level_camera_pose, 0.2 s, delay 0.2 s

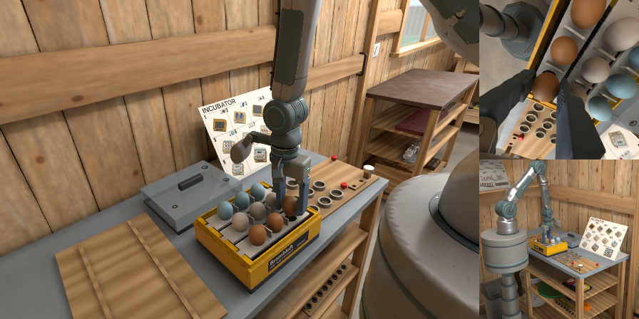R 92 459 576, 1 100 0, -81 1 59, 41. Base. Camera 1420, -2 49 87, 100 5 0
R523615394501600500419501559041 B500500500

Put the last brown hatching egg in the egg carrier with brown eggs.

R523616394500600500419500559039
